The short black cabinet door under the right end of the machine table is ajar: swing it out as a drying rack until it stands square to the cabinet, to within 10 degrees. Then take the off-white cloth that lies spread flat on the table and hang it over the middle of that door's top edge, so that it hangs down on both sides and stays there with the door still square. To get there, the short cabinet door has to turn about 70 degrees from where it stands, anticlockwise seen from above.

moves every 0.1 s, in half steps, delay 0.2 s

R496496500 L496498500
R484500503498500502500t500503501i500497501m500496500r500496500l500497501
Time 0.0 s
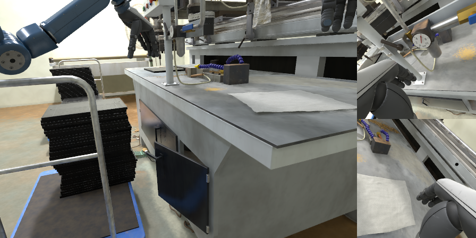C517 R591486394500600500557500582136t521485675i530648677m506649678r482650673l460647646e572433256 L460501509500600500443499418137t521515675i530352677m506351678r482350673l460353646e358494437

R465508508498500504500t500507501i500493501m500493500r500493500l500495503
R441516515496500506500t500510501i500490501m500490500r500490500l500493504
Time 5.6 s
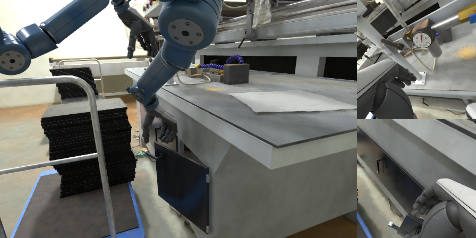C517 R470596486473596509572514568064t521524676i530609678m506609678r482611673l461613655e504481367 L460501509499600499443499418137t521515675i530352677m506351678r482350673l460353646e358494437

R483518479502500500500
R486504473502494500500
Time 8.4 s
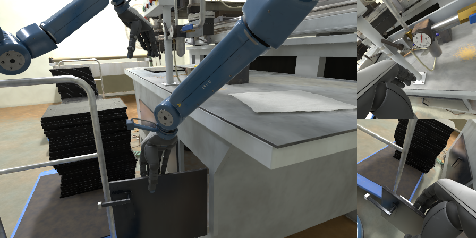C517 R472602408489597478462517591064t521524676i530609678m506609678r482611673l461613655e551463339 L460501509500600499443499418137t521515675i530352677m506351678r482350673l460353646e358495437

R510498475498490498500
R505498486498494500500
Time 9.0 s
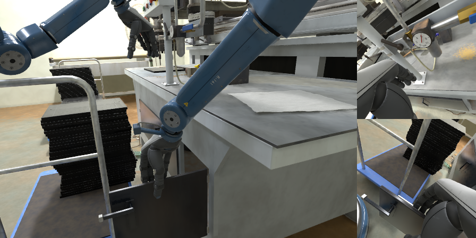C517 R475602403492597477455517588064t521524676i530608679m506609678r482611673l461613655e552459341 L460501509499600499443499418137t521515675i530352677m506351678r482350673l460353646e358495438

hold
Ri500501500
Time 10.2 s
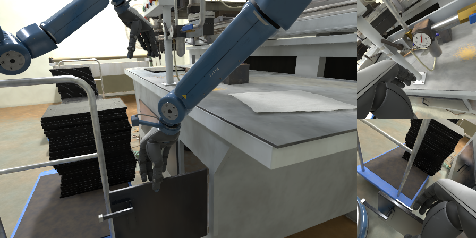C517 R474593405492597477456517588064t521524676i530609678m506609678r482611673l461613655e555454341 L460501509499600499443499418137t521515675i530352677m506351678r482350673l460353646e358495437

R515392489496524498500
R521394485494530498500e539452458
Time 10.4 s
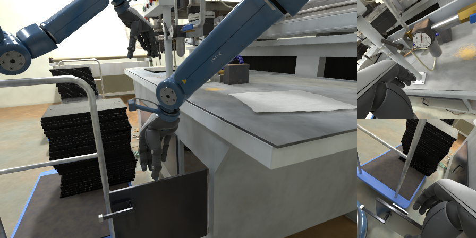C517 R475582405492597477462518591064t521524676i530609678m506609678r482611673l461613655e560449336 L460501509500600499443499418137t521515675i530352677m506351678r482350673l460353646e358495437

R523398483494534498500e534454460
R529402486494536496500e530458460
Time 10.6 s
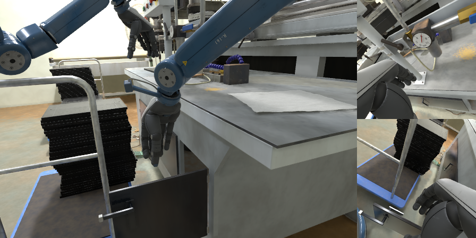C517 R477570404490597477473519594064t521524676i530609678m506609678r482611673l461613655e564445330 L460501509500600499443499418137t521515675i530352677m506351678r482350673l460353646e358495437

R531408486492536496500
R535408490494536496500
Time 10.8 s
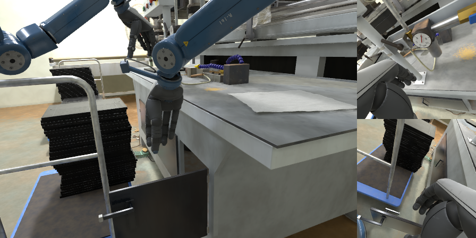C517 R480559403488597478486521597064t521524676i530609678m506609678r482611673l461613655e568441324 L460501509500600499443499418137t521515675i530352677m506351678r482350673l460353646e358495437

R539408492494536494500
R552412497496534492500
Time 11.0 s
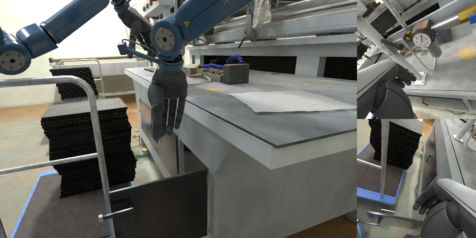C517 R484549402487597478500522598064t521524676i530609678m506609678r482611673l461613655e570437319 L460501509500600499443499418137t521515675i530352677m506351678r482350673l460353646e358495437

R566418504498534492500
R582432507500536492500
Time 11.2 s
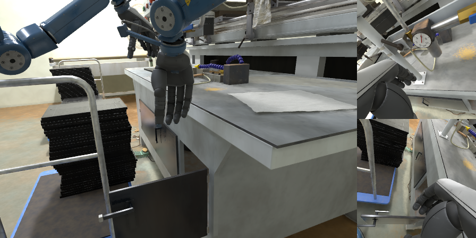C517 R489540401486597479513523597064t521524676i530609678m506609678r482611673l461613655e573433315 L460501509500600499443499418137t521515675i530352677m506351678r482350673l460353646e358495438

R594448510501536490500e514462469
R602462508503536490500e512466467
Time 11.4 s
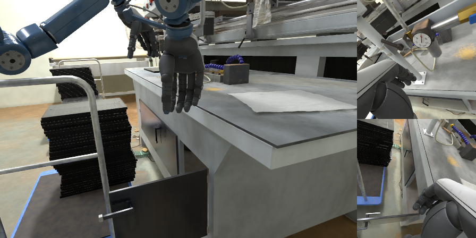C517 R498532402486597482527521594064t521524676i530609678m506609678r482611673l461613655e575429310 L460501509500600499443499418137t521515675i530352677m506351678r482350673l460353646e358495438

R604470506502536492500e510476463
R604476504502536492500
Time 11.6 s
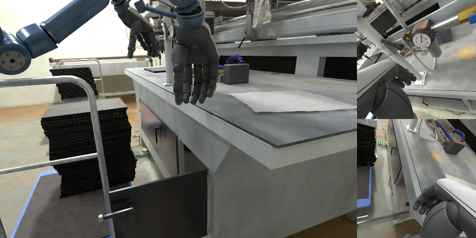C517 R509528404487598485540519590064t521524676i530609678m506609678r482611673l461613655e576425306 L460501509500600499443499418137t521515675i530352677m506351678r482350673l460353646e358494437

R604478504504536492500
R604482504504538492500
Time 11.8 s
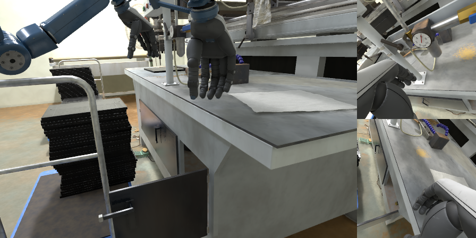C517 R520525404487598488552517584064t521524676i530609678m506609678r482611673l461613655e577424301 L460501509499600499443499418137t521515675i530352677m506351678r482350673l460353646e358495438

R602486502504538492500
R602488504502536492500
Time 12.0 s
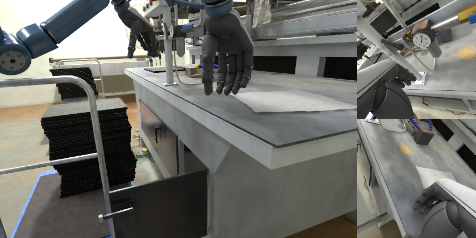C517 R531524405488599491564514576064t521524676i530609678m506609678r482611673l461613655e578423297 L460501509499600500443499418137t521515675i530352677m506351678r482350673l460353646e358495438

R602490502503536490500
R600492502503538490500e500496502
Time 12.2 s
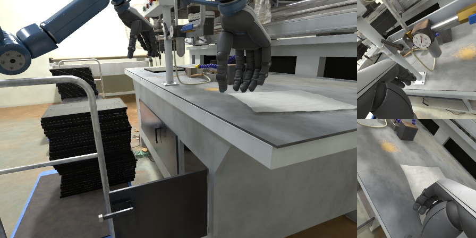C517 R542522405489599494574512566064t521524676i530609678m506609678r482611673l461613655e578422294 L460501509499600500443499418137t521515675i530352677m506351678r482350673l460353646e358495438

R600496502503538490500e500496508
R602500502502536492500e499498510
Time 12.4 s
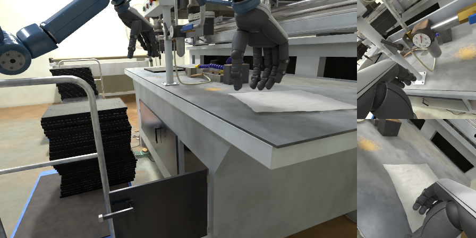C517 R553522406491600496583509556064t521524676i530609678m506609678r482611673l461613655e578421293 L460501509499600500443499418137t521515675i530352677m506351678r482350673l460353646e358495438

R602506502502536492500
R600514502501538490500
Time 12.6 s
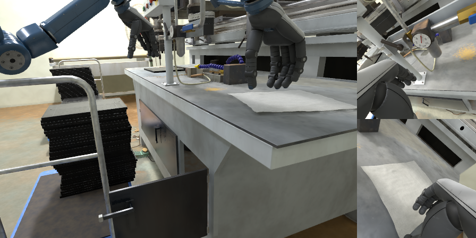C517 R564522406493600498590507544064t521524676i530609678m506609678r482611673l461613655e578421293 L460501509499600500443499418137t521515675i530352677m506351678r482350673l460353646e358494437

R594522504501536490500
R574532502500528492500
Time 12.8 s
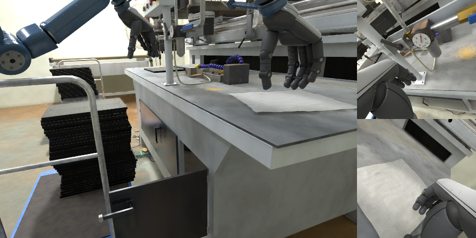C517 R576523406495600499595505531064t521524676i530609678m506609678r482611673l461613655e578422294 L460501509499600500443499418137t521515675i530352677m506351678r482350673l460353646e358495437

R552536501500520492500
R530536500500512494500
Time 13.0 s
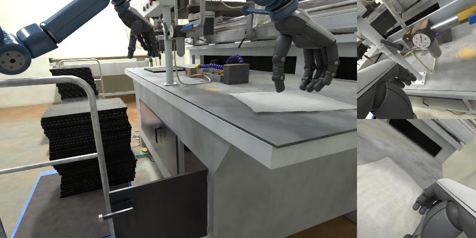C517 R585527407497600500598503520064t521524676i530609678m506609678r482611673l461613655e578424296 L460501509499600500443499418137t521515675i530352677m506351678r482350673l460353646e358495437

R512534501500506496500
R502520500
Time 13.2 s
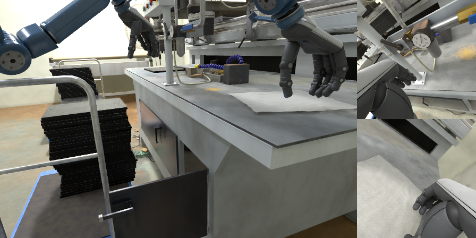C517 R589531407499600500599501515064t521524676i530609678m506609678r482611673l461613655e577426298 L460501509499600500443499418137t521515675i530352677m506351678r482350673l460353646e358495438

hold
hold
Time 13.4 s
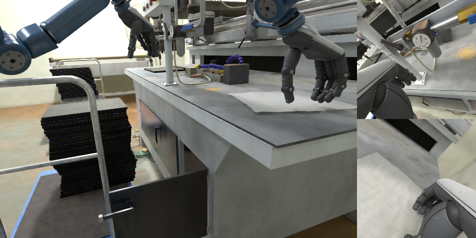C517 R589534407499600500599501514064t521524676i530609678m506609678r482611673l461613655e577427299 L460501509499600500443499418137t521515675i530352677m506351678r482350673l460353646e358495437

hold
R498500500
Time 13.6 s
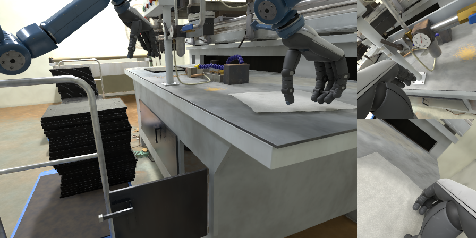C517 R589534407500600500599500514064t521524676i530609678m506609678r482611673l461613655e577427299 L460501509499600500443499418137t521515675i530352677m506351678r482350673l460353646e358495437

R498508500
R496514498
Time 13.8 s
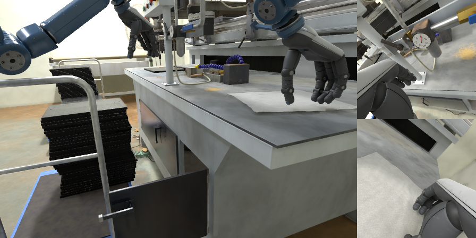C517 R589534407500600500599500514064t521524676i530609678m506609678r482611673l461613655e577427299 L460501509499600500443499418137t521515675i530352677m506351678r482350673l460353646e358495437

R496514498
R498510500
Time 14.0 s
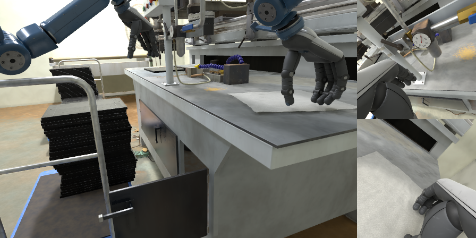C517 R589536407500600500599500514064t521524676i530609678m506609678r482611673l461613655e576428300 L460501509499600500443499418137t521515675i530352677m506351678r482350673l460353646e358495438

R498506500
R498504500
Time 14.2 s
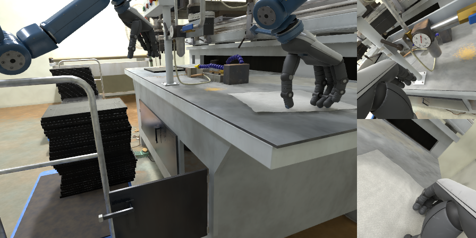C517 R589537407500600500599500514064t521524676i530609678m506609678r482611673l461613655e576429300 L460501509499600500443499418137t521515675i530352677m506351678r482350673l460353646e358495438

R498504500
R498506498
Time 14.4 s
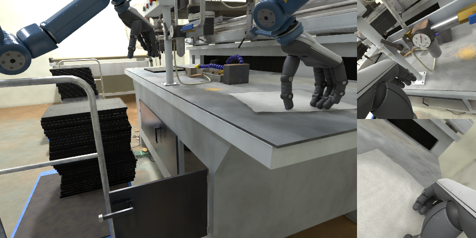C517 R589538407500600500599500514064t521524676i530609678m506609678r482611673l461613655e576429300 L460501509499600500443499418137t521515675i530352677m506351678r482350673l460353646e358495438

hold
Ri500501500m500501500
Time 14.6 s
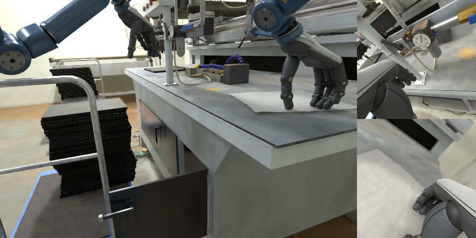C517 R589538407500600500599500514064t521524676i530609678m506609678r482611673l461613655e576429300 L460501509499600500443499418137t521515675i530352677m506351678r482350673l460353646e358495437

hold
Rt500499501
Rt500501500i500499500m500499500r500498500l500498500
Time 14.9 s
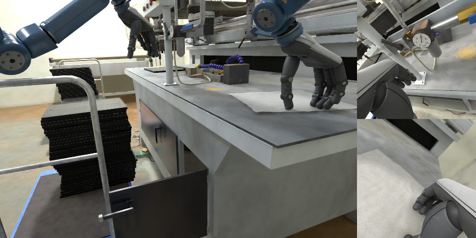C517 R589538407500600500599500514064t521524677i530609678m506610678r482611673l461613655e576429300 L460501509499600500443499418137t521515675i530352677m506351678r482350673l460353646e358495437

Rt500505500i500496500m500496500r500495500l500495500
Rr500495500l500495500
Ri500496500m500496500r500495500l500495500
Rt500504500i500496500m500496500r500495500l500495500
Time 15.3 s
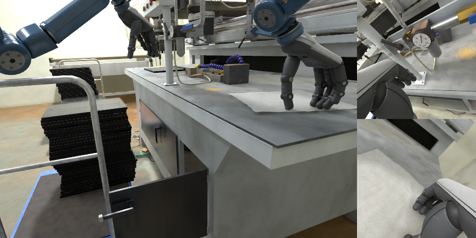C517 R590538407500600500599500514060t521525676i530607678m506607678r482607673l461609655e576429300 L460501509499600500443499418137t521515675i530352677m506351678r482350673l460353646e358495438

Rt500504500m500496500r500495500l500495500
Rt500504500i500496500m500496500r500495500l500495500
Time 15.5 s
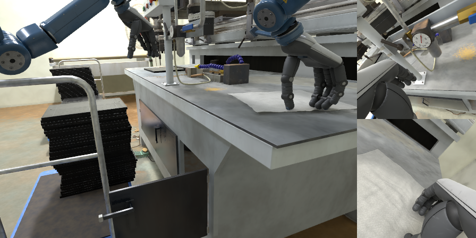C517 R589538407500600500599500514057t521527676i530605678m506605678r482604673l461607655e576429300 L460501509499600500443499418137t521515675i530352677m506351678r482350673l460353646e358495438

R498504498t500505500m500496500r500495500l500495500
Ri500497500m500496500r500495500l500495500
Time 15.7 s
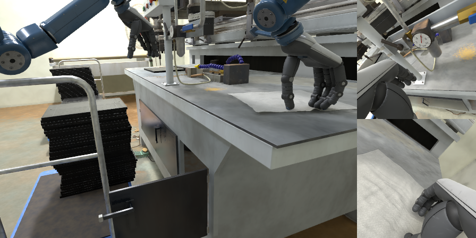C517 R589538407500600500599500514053t521528677i530603677m506602678r482601673l461603655e576429300 L460501509499600500443499418137t521515675i530352677m506351678r482350673l460353646e358495438

Rt500505500i500497500m500496500r500495500l500495500
R498506498t500505500m500496500r500495500l500495500
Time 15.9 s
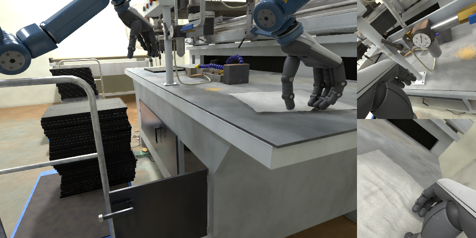C517 R589538407500600500599500514049t521530677i530601677m506600678r482598673l460600655e576429300 L460501509499600500443499418137t521515675i530352677m506351678r482350673l460353646e358495438

Rt500506500i500497501m500496501r500495500l501495500
Rt501506500i500497501m500496501r500495500l501495500
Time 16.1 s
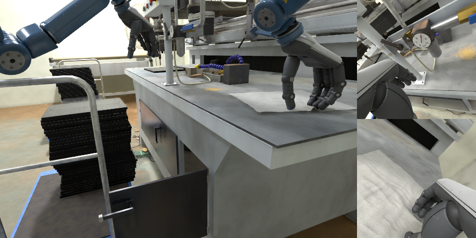C517 R589538407499600500599501514046t521531677i530599677m506597678r482594673l460597655e576429300 L460501509499600500443499418137t521515675i530352677m506351678r482350673l460353646e358495438

R498504496t501506500i500496500m500495500r500495500l500495500
R496506496t500506500i500495500m500494500r500495500l500495500
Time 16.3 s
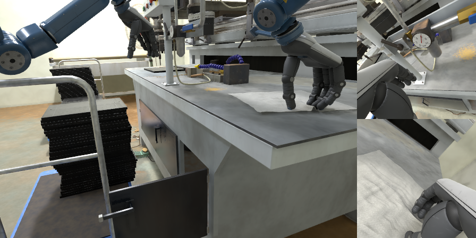C517 R589538407500600500599500514041t521534677i530597678m506595678r482591673l461593655e576429300 L460501509499600500443499418137t521515675i530352677m506351678r482350673l460353646e358495438

Rt500506500i500495500m500494500r500495500l500495500
Rt500506500i500495500m500494500r500495500l500495500
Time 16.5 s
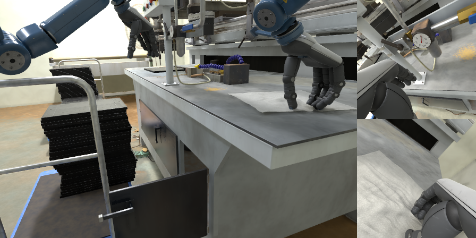C517 R589538407500600500599500514035t521537677i530595678m506592678r482588673l461590655e576429300 L460501509499600500443499418137t521515675i530352677m506351678r482350673l460353646e358495438

Rt500507500i500495500m500494500r500495500l500495500
Rt500507499i500495500m500494499r500495500l500495500
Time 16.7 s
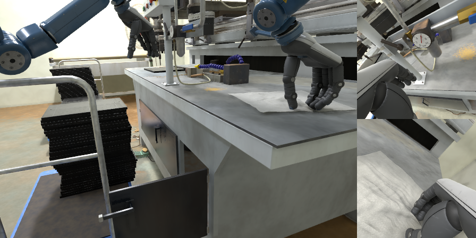C517 R589538407500600500599500514028t521540677i529591678m506588678r482585673l461587655e576429300 L460501509499600500443499418137t521515675i530352677m506351678r482350673l460353646e358495438

Rt500508499i500495500m500494499r500495500l500495500
R498504498t500507499i500495500m500494499r500495500l500495500
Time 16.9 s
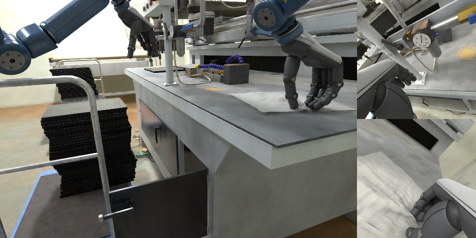C517 R589538407499600500599501514023t521542677i529588678m506584678r482581673l461583655e576429300 L460501509499600500443499418137t521515675i530352677m506351678r482350673l460353646e358495438

Ri500495500m500495500r500495500l500495500
R496504498t500504500i500496500m500495500r500495500l500495500
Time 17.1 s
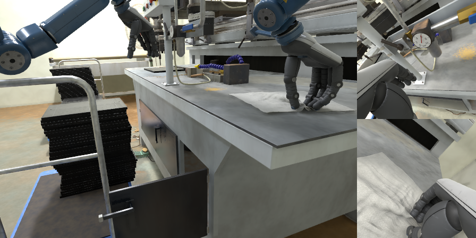C517 R589538407500600500599500514015t521546677i529584678m506581678r482578673l461580655e576429300 L460501509499600500443499418137t521515675i530352677m506351678r482350673l460353646e358495438

R496506496t500504500i500496500m500495500r500495500l500495500
Rt500504500i501496500m500495500r500496500
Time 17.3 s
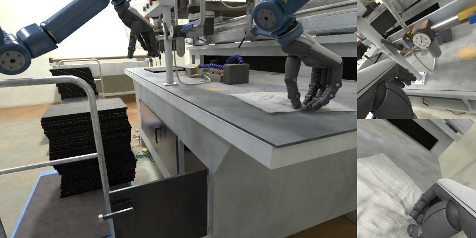C517 R590538407500600500599500514009t521549676i529581678m506578678r482575673l461577655e576429300 L460501509499600500443499418137t521515675i530352677m506351678r482350673l460353646e358495438

Rt500505500i501496500m500495500
R498506498t500506500i500495500m500495500
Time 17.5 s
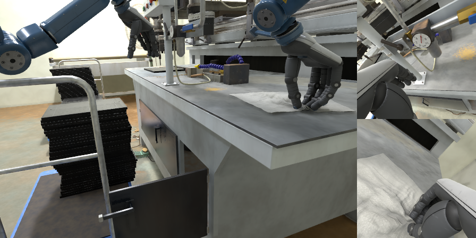C517 R589538407500600500599500514004t522551677i529579678m506575678r482572673l460574655e576429300 L460501509499600500443499418137t521515675i530352677m506351678r482350673l460353646e358495438

Rt500506500i500495500
Rt500508499i500494499
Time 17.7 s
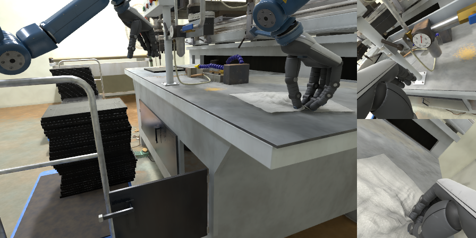C517 R589538407500600500599500514001t521552677i530577678m506572678r482570673l460573655e576429300 L460501509499600500443499418137t521515675i530352677m506351678r482350673l460353646e358495438

R498506496t500505499i500497500
Rt502520494i499491497m500494497
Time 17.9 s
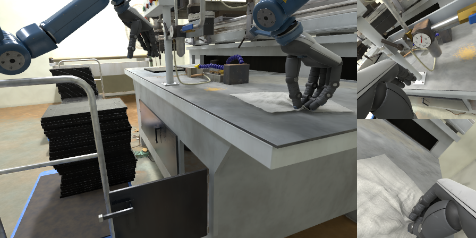C517 R589538407500600500599500514000t521553678i530575679m506571679r482570673l460573655e576429300 L460501509499600500443499418137t521515675i530352677m506351678r482350673l460353646e358495438

Rt503534487i498483493m500490495
R500504496t505545480i497478490m501488493
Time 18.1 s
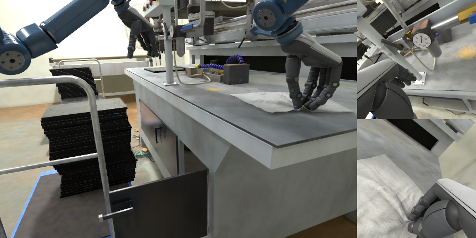C517 R589538407500600500599500514000t521553678i530574679m506571679r482570673l460573655e576429300 L460501509499600500443499418137t521515675i530352677m506351678r482350673l460353646e358495438

hold
Ri500476490
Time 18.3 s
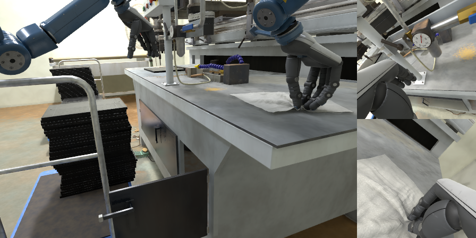C517 R589538407500600500599500514000t521555678i530574679m505570678r482570673l461573655e576429300 L460501509499600500443499418137t521515675i530352677m506351678r482350673l460353646e358495438

R498504498
hold
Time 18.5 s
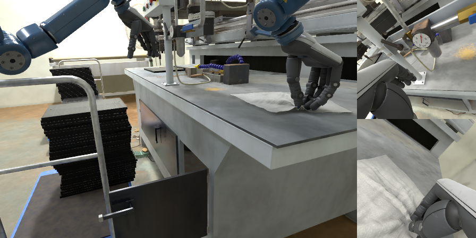C517 R589538407500600500599500514000t520555677i523575679m506571679r482570673l461573655e576429300 L460501509499600500443499418137t521515675i530352677m506351678r482350673l460353646e358495438

hold
Ri504476490
R498494500
R496480500
R492458500
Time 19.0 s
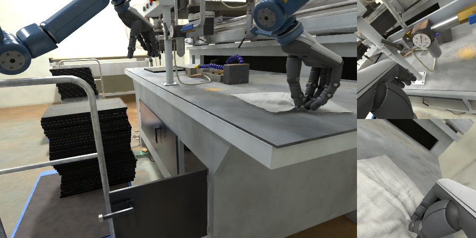C517 R589538407500600500599500514000t520555677i523575679m506571679r482570673l461573655e576429300 L460501509499600500443499418137t521515675i530352677m506351678r482350673l460353646e358495438

R480432501
R466412504500498502500
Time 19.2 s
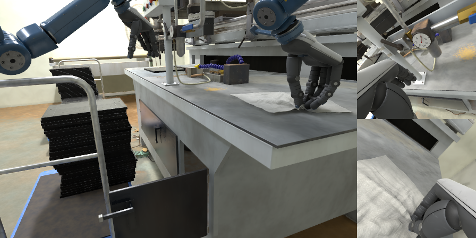C517 R589535407500600500599500514000t520555677i523575679m506571679r482570673l461573655e577428299 L460501509499600499443499418137t521515675i530352677m506351678r482350673l460353646e358495438

R449408509500498504500
R435414512500498506500
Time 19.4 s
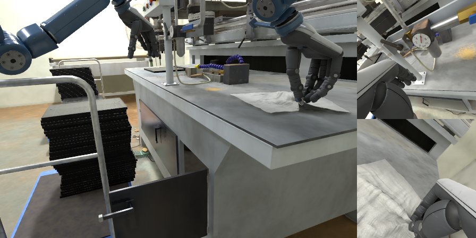C517 R587527407500600500599500514000t520555677i524575679m506571679r482570673l460573655e577424298 L460501509499600500443499418137t521515675i530352677m506351678r482350673l460353646e358495438

R421426517498496506500
R413436519498496506500
